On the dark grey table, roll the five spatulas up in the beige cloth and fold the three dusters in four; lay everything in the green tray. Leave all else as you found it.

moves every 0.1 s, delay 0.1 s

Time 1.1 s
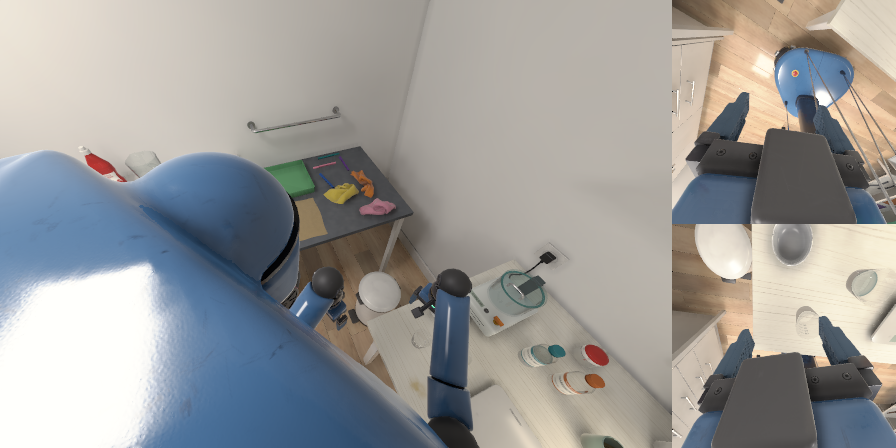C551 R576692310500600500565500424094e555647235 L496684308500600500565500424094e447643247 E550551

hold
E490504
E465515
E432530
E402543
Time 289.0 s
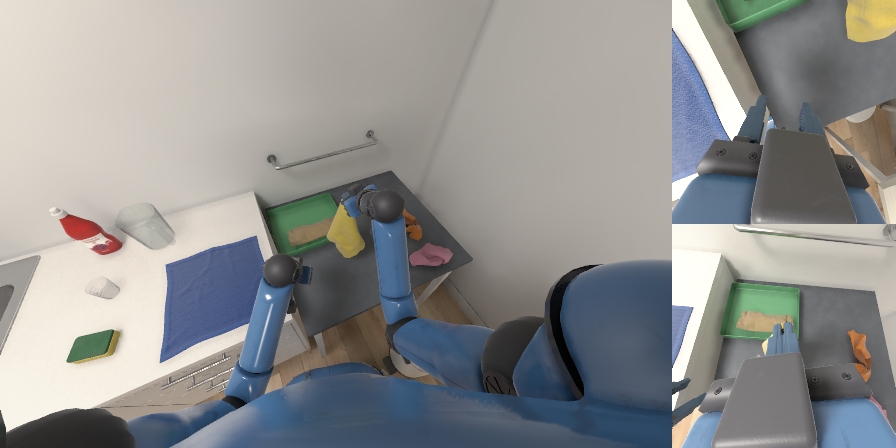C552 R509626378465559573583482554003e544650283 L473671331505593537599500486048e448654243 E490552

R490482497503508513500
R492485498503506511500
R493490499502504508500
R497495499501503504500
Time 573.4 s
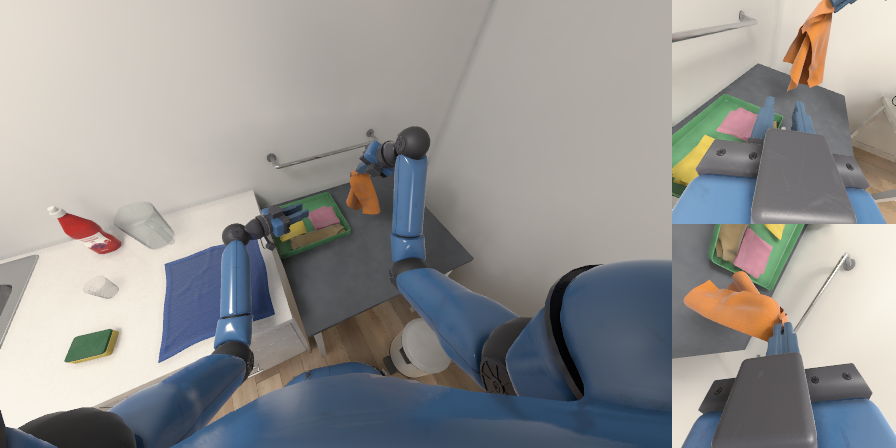C552 R520616398457573554421442516002e548633314 L475644380578518560561496421028e441649267 E490552

R498498493505489496500 L512506506503511498500
R498498493504490496500 L511507506503511498500
R497499493504490496500 L511507506503510499500
R497498493504490496500 L511506506502510499500
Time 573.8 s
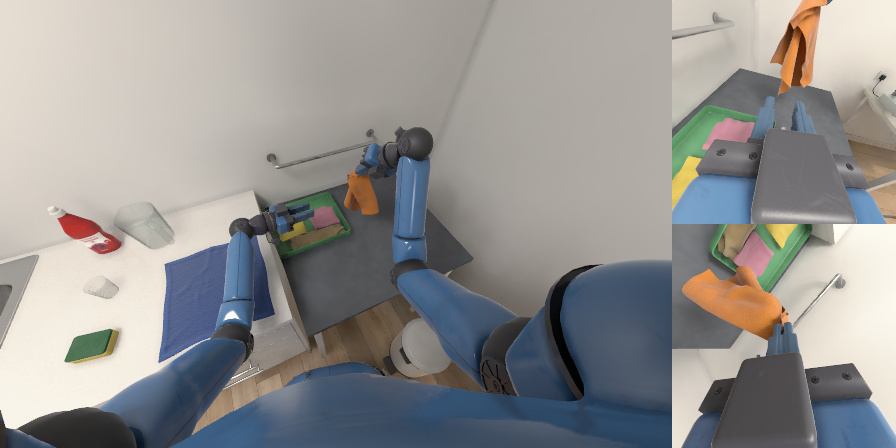C552 R519615395454572551416446500002e549633313 L480647383587513547547498412028e440645276 E490552

R498499495503492497500 L508505505502508499500
R499499496502494498500 L505504503502506499500
L503502501
R500499499501499499500
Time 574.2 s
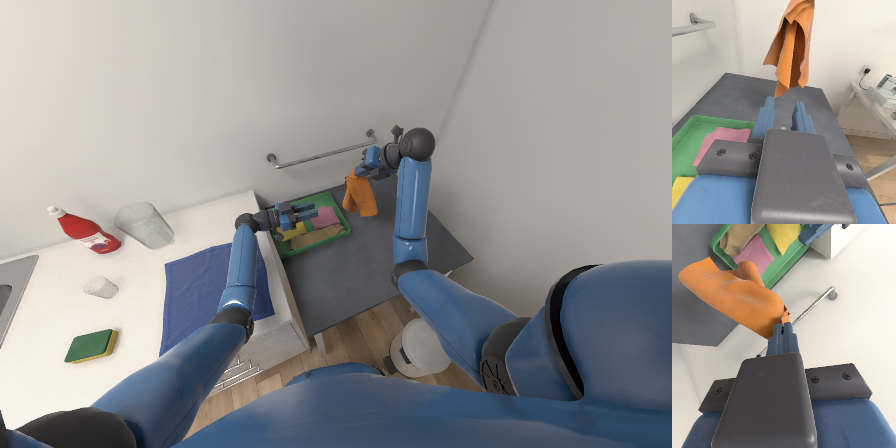C552 R518614393451572549414450488002e549633313 L484650385592510537537500407028e440641284 E490552

hold
hold
hold
hold
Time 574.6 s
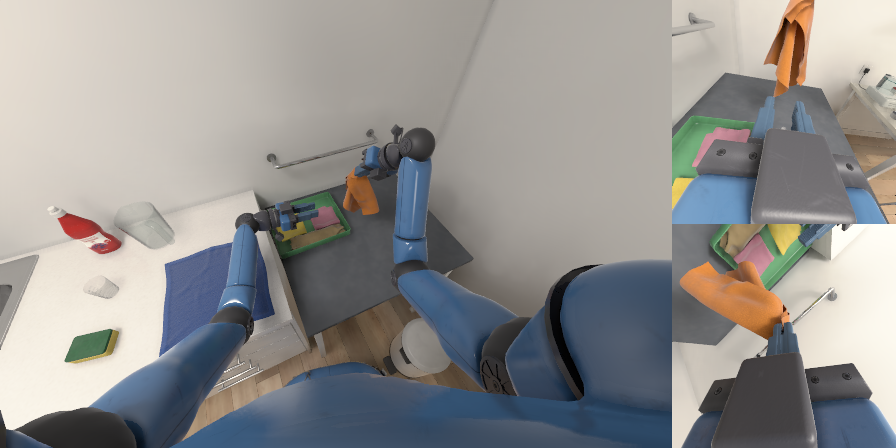C552 R518614393451572549414451487002e549633313 L484650385592510537537500407028e440640284 E490552

hold
hold
hold
hold
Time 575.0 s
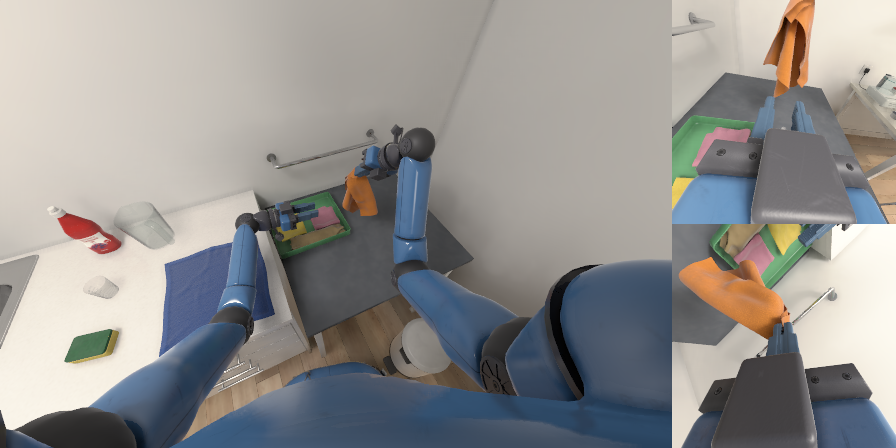C552 R518614393451572549414451488002e549633313 L484650385592510537537500407028e440640284 E490552

hold
hold
hold
hold
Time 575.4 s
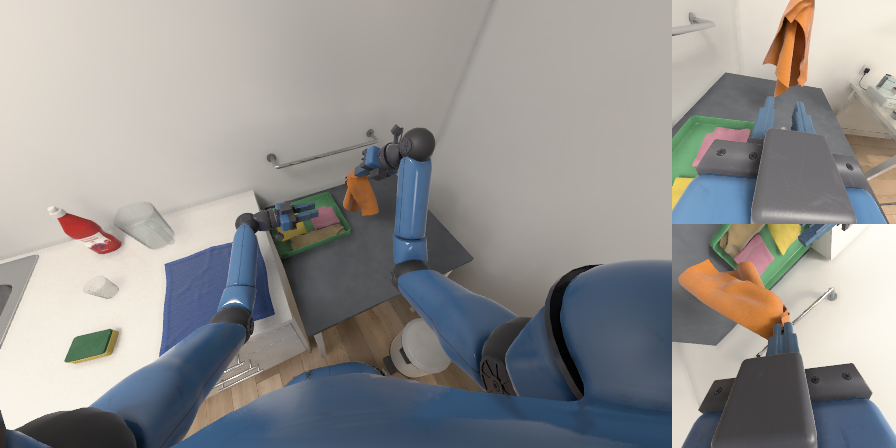C552 R518614393452572549414451488002e549633313 L484650385592510537537500407028e440640284 E490552

hold
hold
hold
hold
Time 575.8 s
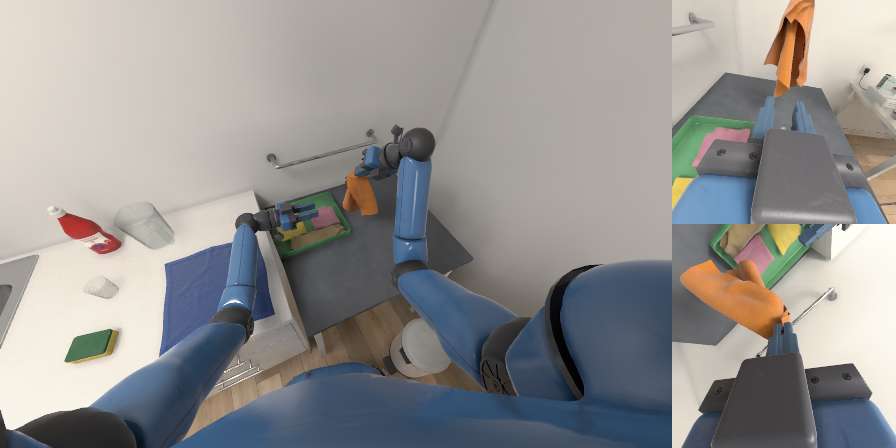C552 R518614393451572549414451488002e549633313 L484650385592510537537500407028e440640284 E490552

hold
hold
hold
L505500498500499500508
L511502496
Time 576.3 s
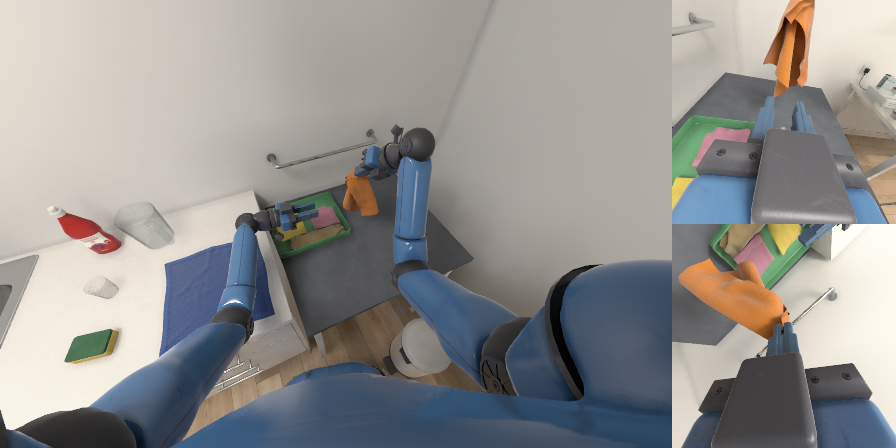C552 R518614393451572549414451488002e549633313 L484650385592510537537500407028e440640284 E490552

L517504493500498500500
L521506491500496500500
L523506491500496500500
L523506491500497500500
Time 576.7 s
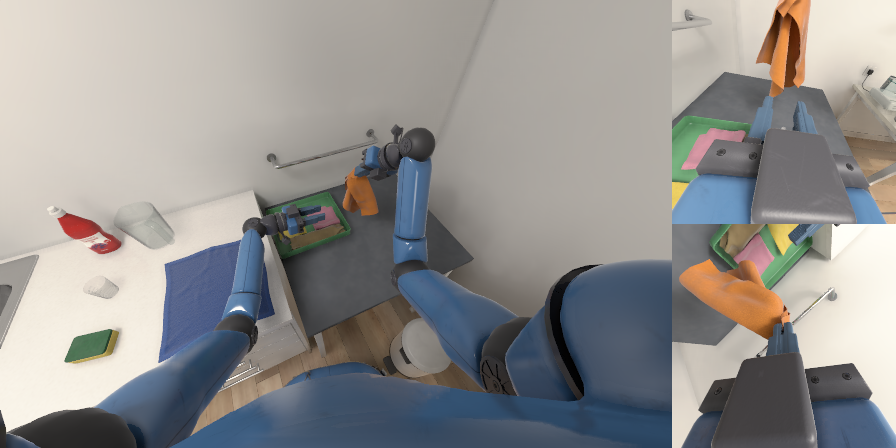C552 R518614393452572549414451488002e549633313 L491651383591510540541500409036e443644279 E490552

L523506491500497500500
L523507491500496500500
L523507492500496500500
L523506493500497500500
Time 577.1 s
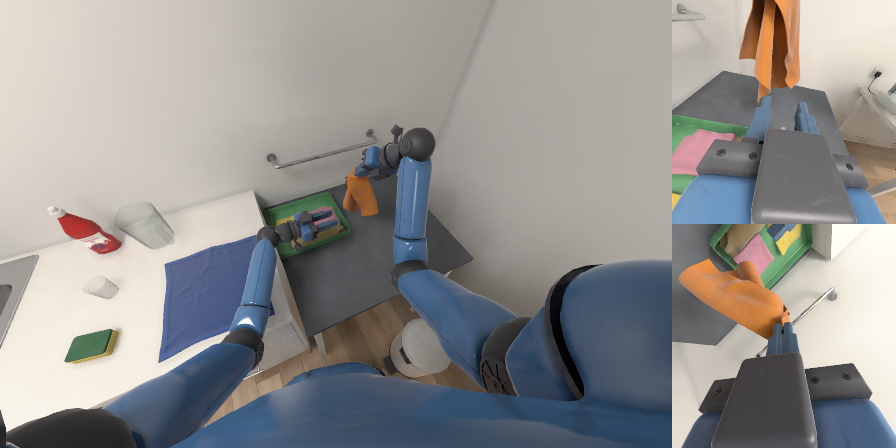C552 R518614393452572549414451488002e549633313 L501654379589511545545500411036e447647272 E490552

L522505499500497500500
L522505506
L522505510500498500500
L521506511
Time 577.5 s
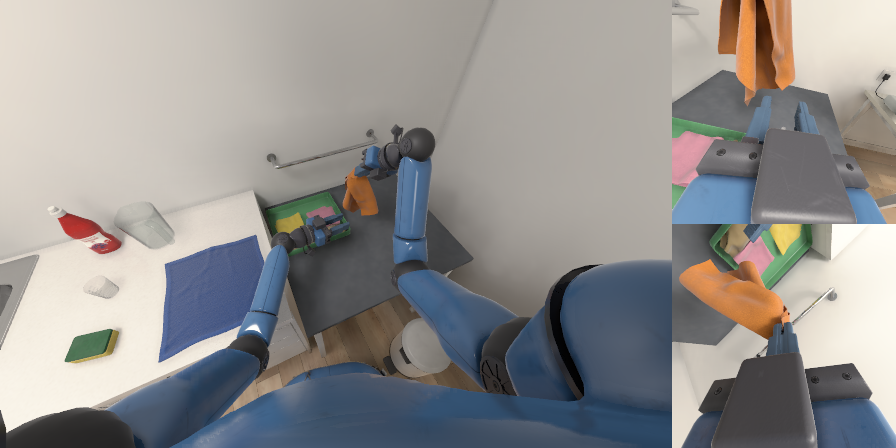C552 R518614393452572549414451488002e549633313 L511657379587511549549500413036e450648271 E490552

L518504509500499500500
L514503507500499500500
L511502506500499500500
L511501506
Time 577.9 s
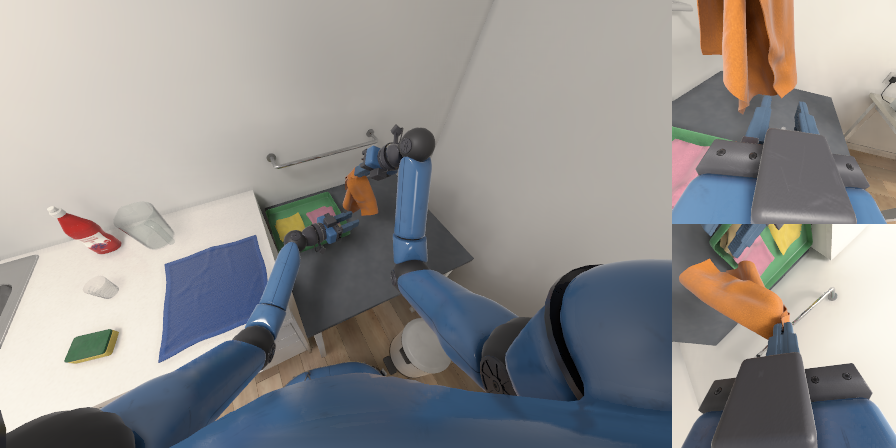C552 R518614393452572549414451488002e549633313 L519659383586511551551500414036e453645275 E490552

L512500507
L512501507
L511502506
L510501506
